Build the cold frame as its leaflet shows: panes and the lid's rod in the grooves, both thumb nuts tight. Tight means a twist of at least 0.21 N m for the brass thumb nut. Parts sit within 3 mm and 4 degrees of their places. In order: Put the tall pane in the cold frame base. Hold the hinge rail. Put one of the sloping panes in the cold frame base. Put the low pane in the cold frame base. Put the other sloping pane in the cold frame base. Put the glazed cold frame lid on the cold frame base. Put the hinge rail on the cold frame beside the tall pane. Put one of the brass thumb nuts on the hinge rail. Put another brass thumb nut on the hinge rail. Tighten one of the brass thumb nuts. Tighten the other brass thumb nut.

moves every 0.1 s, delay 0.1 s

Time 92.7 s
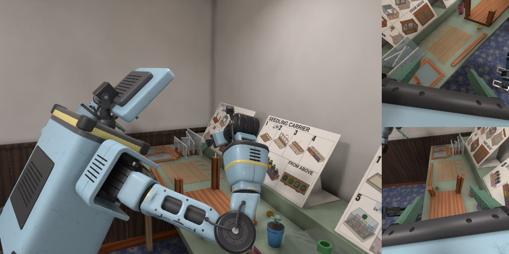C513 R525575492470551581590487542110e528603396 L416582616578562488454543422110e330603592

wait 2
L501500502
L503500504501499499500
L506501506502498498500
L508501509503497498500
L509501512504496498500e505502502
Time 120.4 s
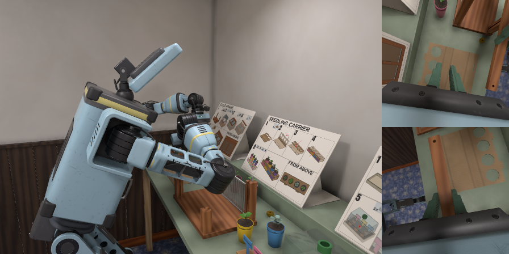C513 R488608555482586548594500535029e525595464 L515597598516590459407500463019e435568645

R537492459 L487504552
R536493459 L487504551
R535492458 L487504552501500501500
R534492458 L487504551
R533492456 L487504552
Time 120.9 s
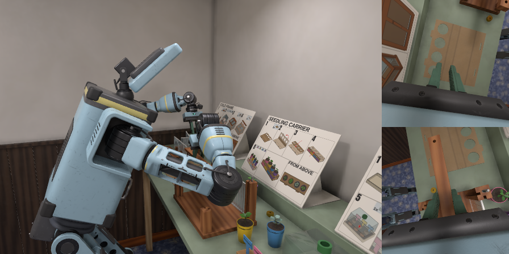C513 R509603533481586548594501535029e526591438 L507599627516590460407500464019e423569649

R531492455 L486504552
R531491455 L486503552501500500500e494495502
R530491455 L487503552e499493501
R528492454 L488504552
R527493453 L487505551501501501500
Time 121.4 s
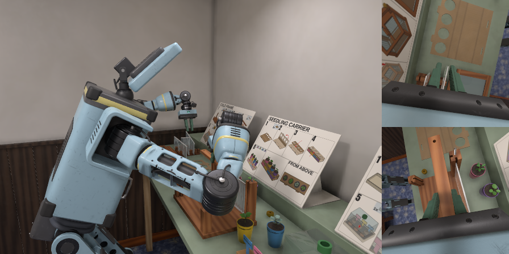C513 R528598509481586548594501535029e520586416 L498601655516590460407500464019e419567650

R527491452500500499500 L488506548
R525491452 L490510544
R524492451 L493517532
R523492451 L496524520
R521492451 L499524510502500500500
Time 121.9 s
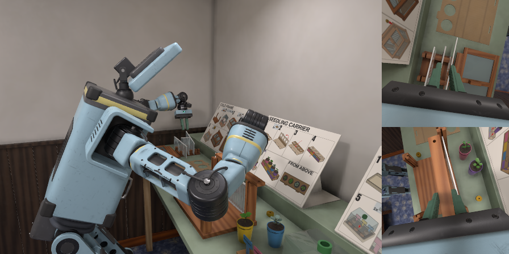C513 R543594483482586549594500535029e512580401 L491606679515591460407500464019e427565648

R521492450 L500518503
R521491449 L500510501
R520491449
R520492450
R521492450
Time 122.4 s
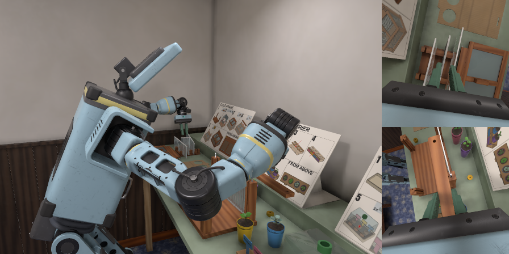C513 R556589456482585549594500535029e506574393 L491615682515591462407500465019e428568648

R521492450e502488500
R521495451e504483501
R519502455e504486502
R516512461
R512523472
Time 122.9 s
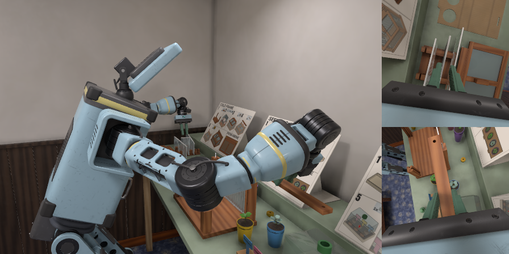C513 R568586430481585549594500535029e507568393 L491614682515591462407500464019e428568648

R508529484
R505526492
R502519497
R501510500
R500503500
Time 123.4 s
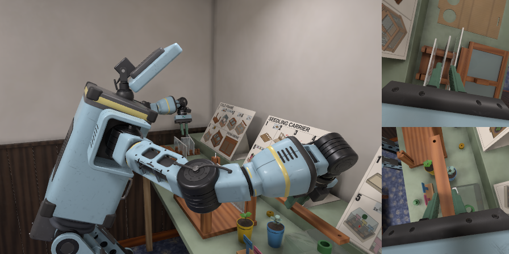C513 R572599421482586548594500535029e507570394 L491614682515591462407500464019e428568648

hold
hold
L500506499
L501513499
R500500501 L501519499
L501522499
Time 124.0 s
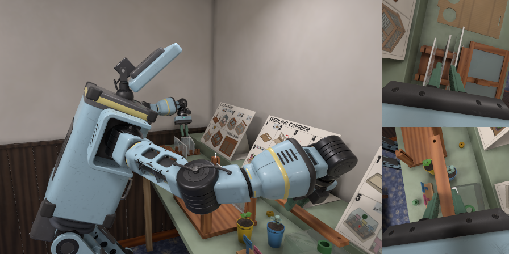C513 R572600421482586548594500535029e507570394 L491617681515591462407500464019e428569648

L501520499
L501515499
L501508500
hold
hold
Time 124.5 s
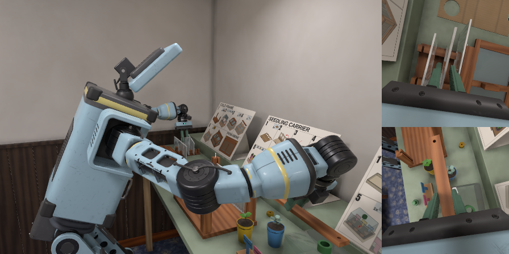C513 R572600421482586548594500535029e507570394 L491626681515591462407500464019e429573647

L500500500500500499481
hold
hold
hold
hold
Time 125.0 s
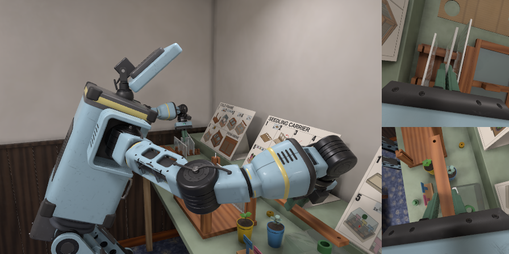C513 R572600421482586548594500535029e507570394 L491626681515591462407501464003e429573647

hold
L500492500
L500482500
L500469500
L500459499
L500459496500499501500
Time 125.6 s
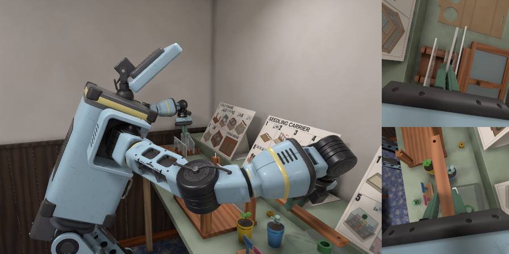C513 R572600421482586548594500535029e507570394 L492616681516591462407501464003e428570648

L500465490500497501500
L502477480500494500500
L502486471500491500500
L503491462499488500500
L504491454499486500500e469499507
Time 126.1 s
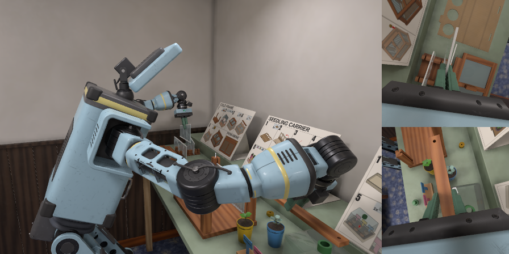C513 R572600421482586548594500535029e507570394 L493602671519592465411501454003e419566650

L504492449500485500500
L503491446500485499500
L504491446499484499500
L504490447499484500500
L505491447499484500500
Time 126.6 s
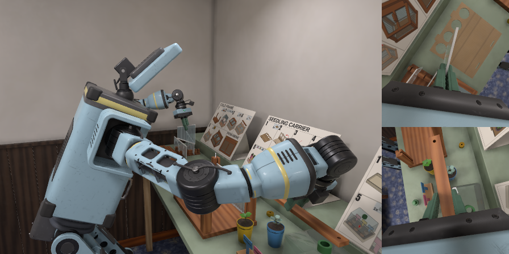C513 R572600421482586548594500535029e507570394 L496597643529591472428501431003e405566652

L505491446499484499500
L504490446500484499500
L504490447500484500500
L504490448500484500500e524492496
L504491449500484500500
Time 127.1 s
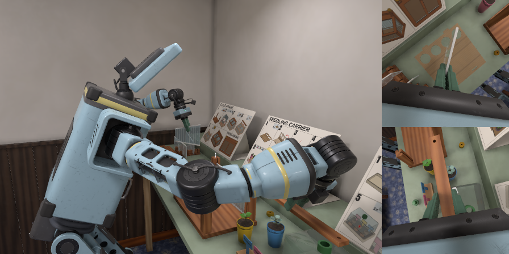C513 R572600421482586548594500535029e507570394 L499591614536591481452501412003e409565652

L504490448500484500500
L504491448499484500500
L504490448499484500500
L503490448500484500500
L503490448500483500500e551483472
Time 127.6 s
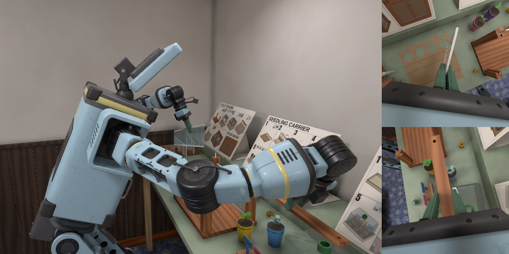C513 R572600421482586548594500535029e507570394 L502586585540591492480500402003e430560647

L504490449500483499500e549479467
L504490448500484499500
L503490448500484500500
L503490448500484500500e540471450
L503490448500484499500e532464448
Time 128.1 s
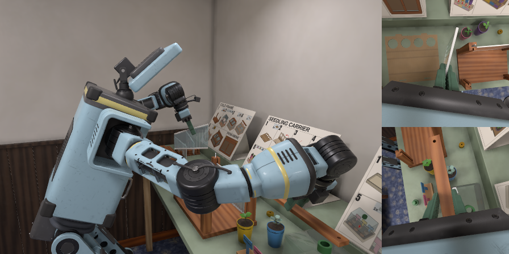C513 R572600421482586548594500535029e507570394 L505581556541591505510501401003e458550629

L503493451500485499500e523463448
L502499455499486500500e517470452
L502509464499489500500e515488460
L501523475499493499500e513503471
L500535486500496500500
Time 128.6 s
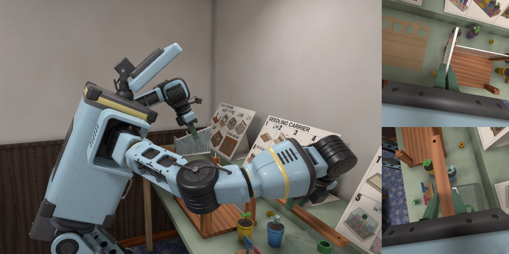C513 R572600421482586548594500535029e507570394 L507582533538591515535501406003e471534602

L500541494500498500500
L500537499
L499528500
L499516500
hold
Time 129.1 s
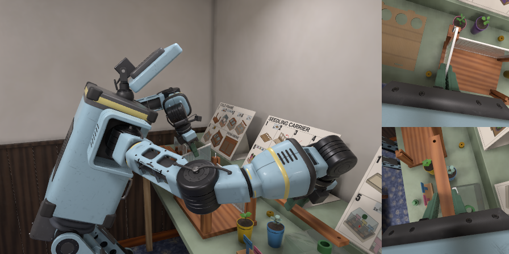C513 R572600422482586548594500535029e507570394 L507600530538591516538501407003e476543598

L500501500
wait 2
L501500500
L502500499499500500500
L502501499
L503501499
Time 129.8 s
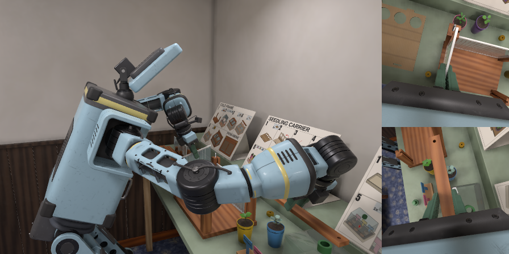C513 R572600421482586548594500535029e507570394 L508601530538591516537500407003e476544598

hold
L501500499
L501500500
L503500501
L504501502499500501500
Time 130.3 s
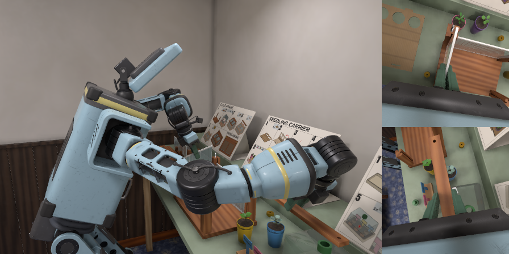C513 R572600421482586548594500535029e507570394 L509601530538591515538500407003e477545598

L504501502
L504501501
L505501501
L504502501
L503503501
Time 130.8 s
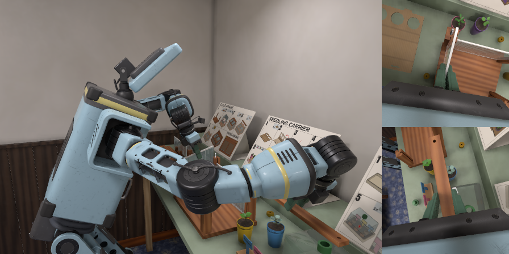C513 R572600421482586548594500535029e507570394 L511601530537592514538499407003e476546599

L501504501
L500505501
L500505500
L500505500
hold
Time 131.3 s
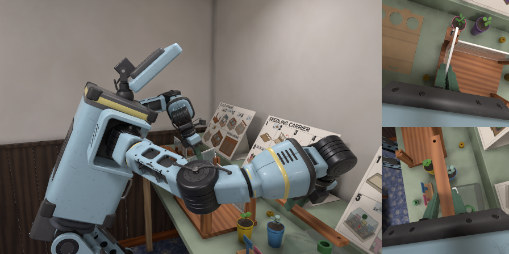C513 R572600421482586548594500535029e507570394 L512604531537592515538499407003e477547599

L500501500
hold
hold
L500507500
L500516499
L499526499
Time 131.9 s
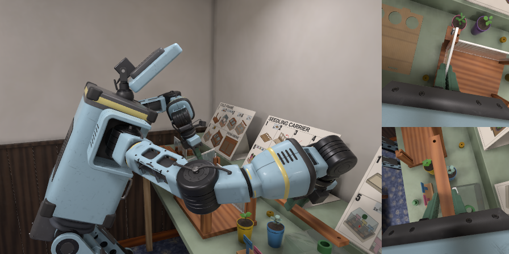C513 R572600421482586548594500535029e507570394 L512606531537592515538499407003e477548599

L499532500
L500532500
L500526500e502512497
L500518500
L500510500500500499516
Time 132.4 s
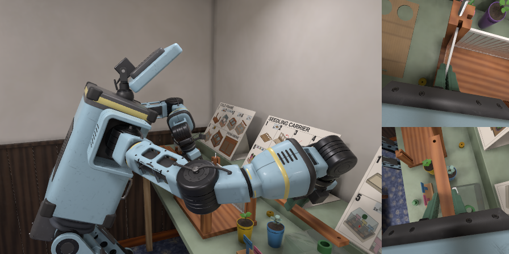C513 R572600421482586548594500535029e507570394 L512621531537592515537500407003e478556598

hold
hold
hold
hold
hold
L500493500
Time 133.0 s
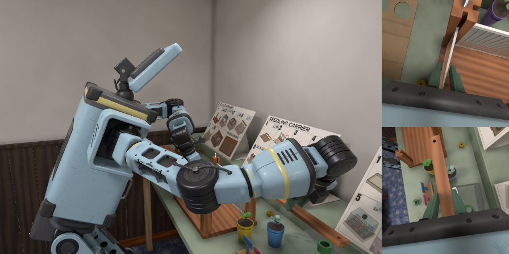C513 R572600421482586548594500535029e507570394 L512624531538591515537499407019e479558598

L500483500
L500471502
L499464506500499500500
L498467516500495500500
L496475526501492500500
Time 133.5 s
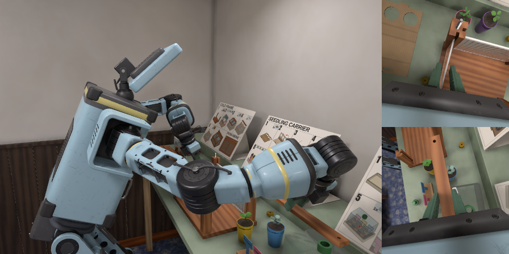C513 R572600421482586548594500535029e507570394 L511610533538591515539499408019e477552600

L494486539501489500500e486488527
R500500500 L493496549501486500500e482493534
L492500554501484500500
L492501555501484500500
L491502555502484500500
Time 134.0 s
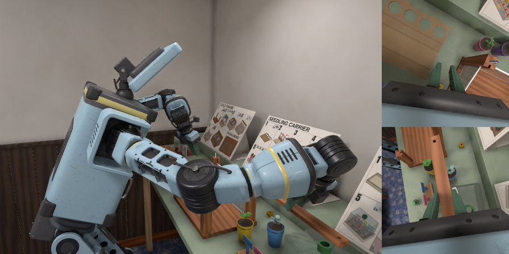C513 R572600421482586548594500535029e507570394 L507605557533591525560500420019e468547615

L491502555502484500500
L491501555501484500500e470500533
L491501555501484499500e468500531
L491501554502484499500e469502527
L491501554502484500500e469503524
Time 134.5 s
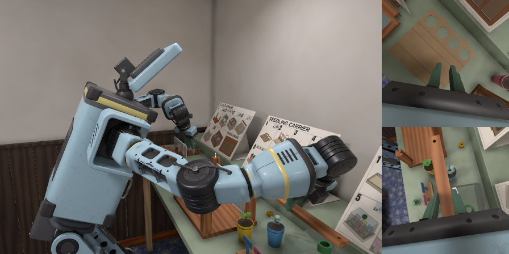C513 R572600421482586548594500535029e507570394 L501606587525590536581501442019e452548633

L491502554501484500500e467503523
L491501555501484500500
L491501554501484500500
L491501554502484499500
L491501553502485499500
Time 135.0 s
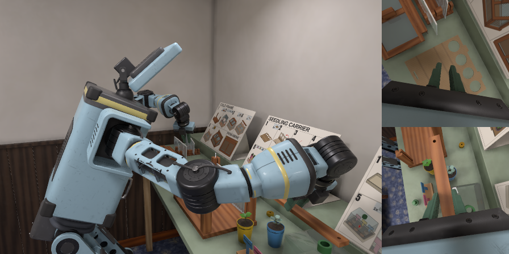C513 R572600421482586548594500535029e507570394 L495607617513589543595502469019e433550645

L491501553501485500500
L491501554501484500500e477503508
L491501554502484499500e480502506
L491501553502484499500e482502505
L491501553501484500500e485503504
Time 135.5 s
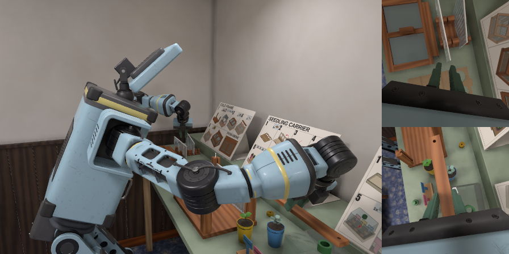C513 R572600421482586548594500535029e507570394 L489607647500588547600501498019e418553650

L491501553501484500500e488503503
L491502552502485500500e492503502
L492503549502486499500e496502501
L493508544501487499500
L494516533501490500500
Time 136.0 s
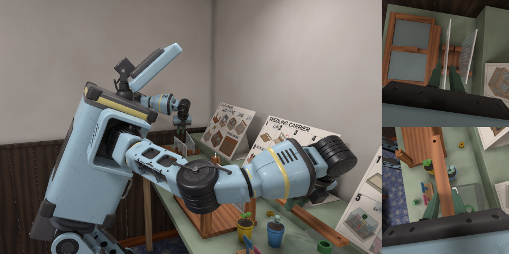C513 R572600421482586548594500535029e507570394 L483609675487587547596500527019e413555651

L497523520501494500500
L499523509
L500518502
L500510500
hold
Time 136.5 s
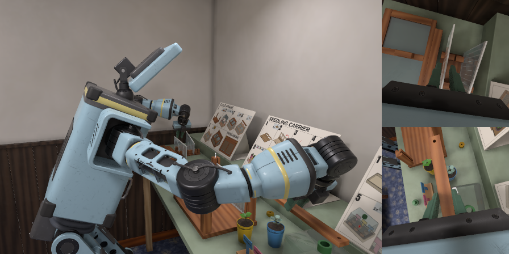C513 R572600421482586548594500535029e507570394 L481619683483587546594500535019e414559651

hold
hold
L500505500
L500512500
L501519500501499500500
L501521501
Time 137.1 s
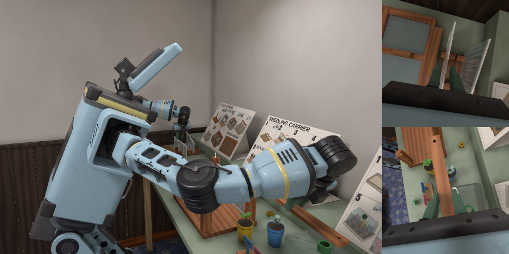C513 R572600421482586548594500535029e507570394 L481622683483587546594500534019e414560651

L501519501
L500515500
L500508500
hold
hold
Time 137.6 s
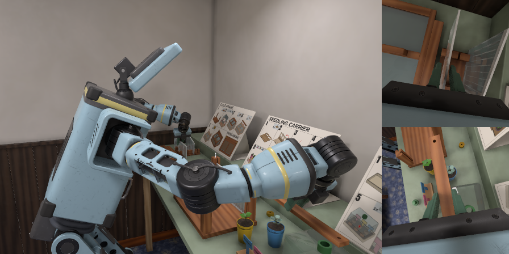C513 R572600421482586548594500535029e507570394 L482631683482587547594500535019e416563651

L500500499500500499481
hold
hold
hold
hold
hold
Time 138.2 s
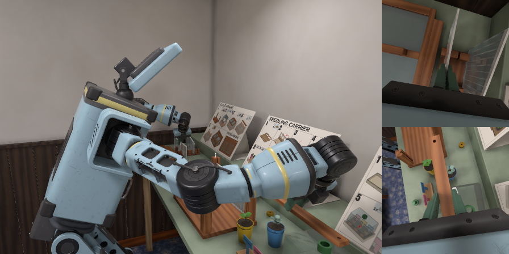C513 R572600421482586548594500535029e507570394 L482631683483587547594499535003e416563651

L500492501
L500483501
L501470499e498487500
L501460497500501500500
L501457490500505500500
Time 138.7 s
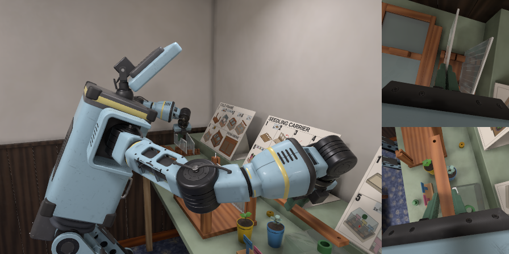C513 R572599421482586548594500535029e507570394 L482621683484587547594499535003e415560651

L501463482500509501500
L503472473500513500500
L504482466500516500500
L504488462500518500500
L505491461500518500500e495494501
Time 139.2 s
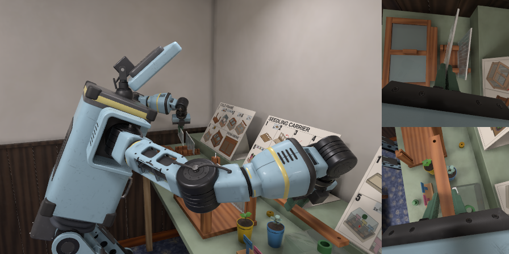C513 R572600421482586548594500535029e507569394 L484605669495586550599499513003e410555652

L505492461500518500500
L504491461499518501500
L504490462499518500500
L504493461500519500500
L505492461500519500500
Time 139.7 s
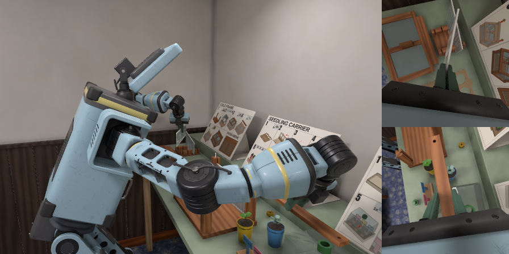C513 R572600421482586548594500535029e507570394 L487600648512586549597499478003e409553652

L505491461499518500500e506493498
L504491461499518500500e508492496
L504491460500518500500e510492497
L504493461500518500500e512494496
L505491461500518500500e512490496
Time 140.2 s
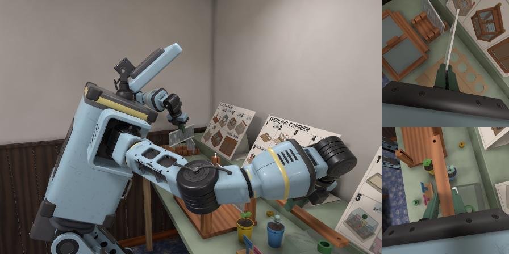C513 R572600421482586548594500535029e507570394 L490595626528586542584499446003e413549651

L504492460500519500500
L504491460499518500500
L504492460499518500500
L504491460500518500500
L503491460500519500500e518489490
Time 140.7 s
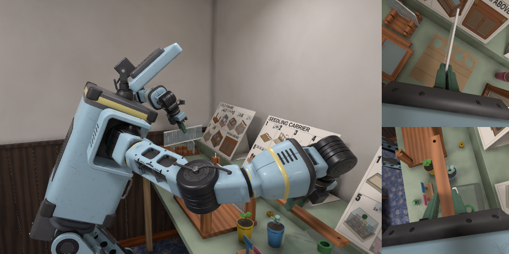C513 R572600421482586548594500535029e507570394 L493590604541586530560499420003e421545648

L503491459500519500500e518488490
L503491460500518500500e518490491
L503492460499518500500e519492489
L503492459499518500500e519490488
L503491460500518500500
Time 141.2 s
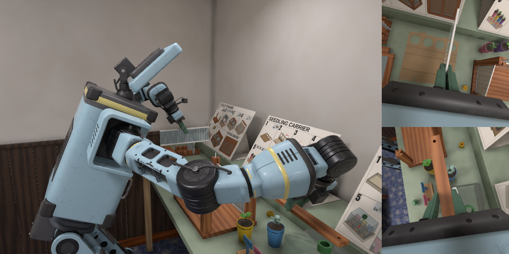C513 R572600421482586548594500535029e507570394 L496586581549586514529499404003e431539643

L503491459500519500500
L503491460500519500500
L502491460500518500500
L502491459499518500500e520493482
L502492459499518500500e519493482
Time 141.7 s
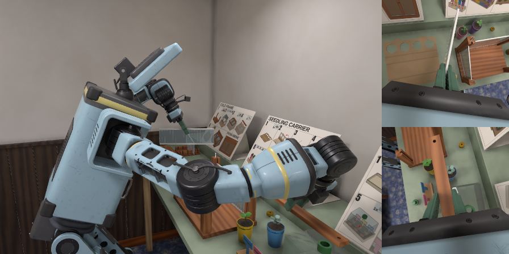C513 R572600421482586548594500535029e507570394 L498581559551586497494500400003e444535635

L502491459500519500500e519494482
L502492460500519500500e520497479
L502491460500518500500e519496479
L502491459499518500500
L501491459499518500500
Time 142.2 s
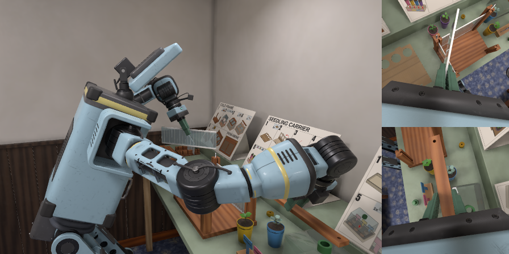C513 R572600421482586548594500535029e507570394 L499576536546586480460500408003e455532624

L501492460500518500500
L501492460500518499500
L500494459500519500500
L500498460500519500500
L501503460499518500500e516506474
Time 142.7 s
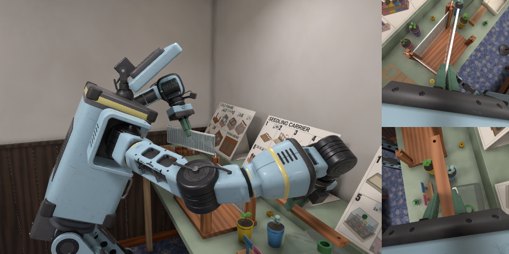C513 R572600421482586548594500535029e507570394 L500572514536586465431500428003e466532611

L501509460499518500500
L500519461500518500500
L500529463500517500500
L500539470499514500500
L500545479499510500500
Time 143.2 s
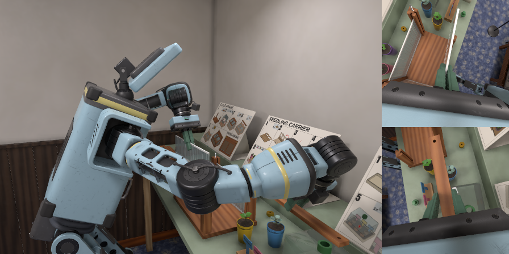C513 R572600421482586548594500535029e507570394 L502582493523586455411500454003e476539595

L499546487500506499500
L499542493500503499500
L499532497
L500521500
L500510501
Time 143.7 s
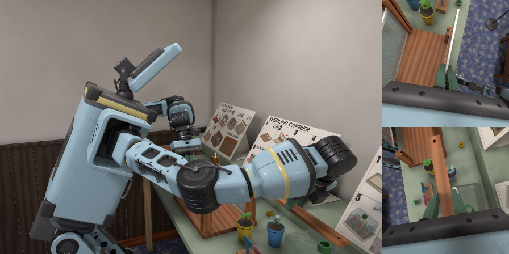C513 R572600421482586548594500535029e507570394 L502603487520586453407500462003e480553590

hold
hold
L500500500
L500501500500501500500
L500502500
L500503499
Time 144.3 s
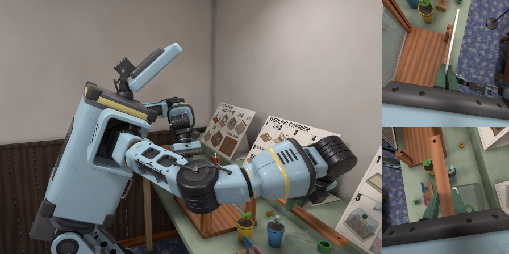C513 R572600421482586548594500535029e507570394 L502605487519586453407500463003e481555590

hold
L500501499
L500501500
L500502500e500498500
L500504500e500498500
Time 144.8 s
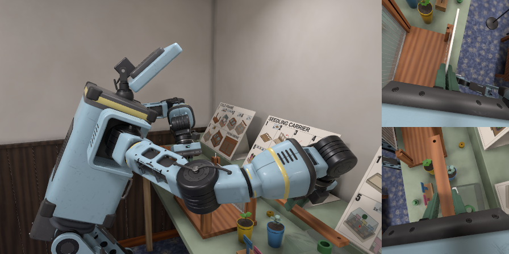C513 R572600421482586548594500535029e507570394 L502606487519586453407500463003e481555590

L500504500
L500504500
L500505500
L500504500
L500502500
